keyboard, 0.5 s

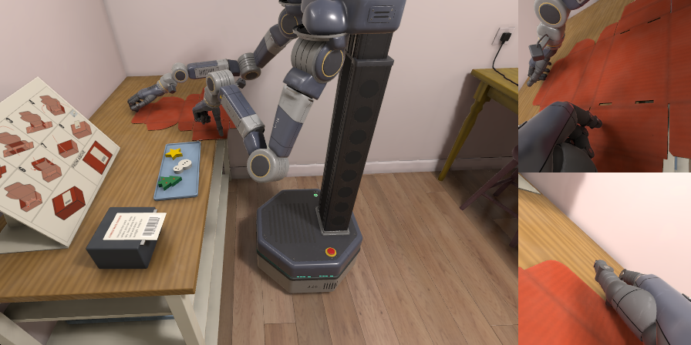R -505 563 1113, -33 94 -8, -91 -34 -24, 0, tips 64 95 79, 23 81 105, 5 85 111, -13 78 106, -31 69 91. L -187 527 928, 0 100 0, 67 0 -74, 71, tips 15 12 123, 16 -104 124, 6 -44 75, -10 -40 66, -21 -39 60. Base. Camera 1310, -1 63 78, 100 2 0

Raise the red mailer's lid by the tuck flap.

R> a6 r8 s5 k1 q3 l3 middle -1 -1 0 L> a2 f14
